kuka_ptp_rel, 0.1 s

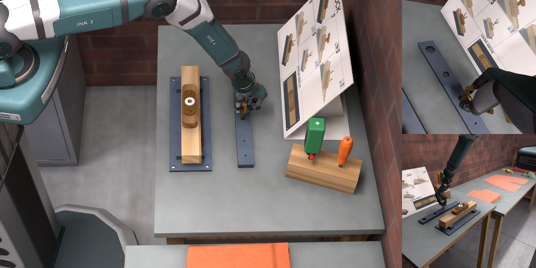R joints -27 84 68 10 0, 571 278 59, -29 -15 -95, 84 43 -32, 5, tips 15 32 124, 16 59 126, 6 44 69. Torso joints 966. Camera 624 -888 1603, -9 56 -82, 99 15 0

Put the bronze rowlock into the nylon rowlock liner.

PTP_REL {A1 -0.01, A2 -0.89, A3 0.90, A4 -0.01, A5 0.01}
GRIP(0.0)
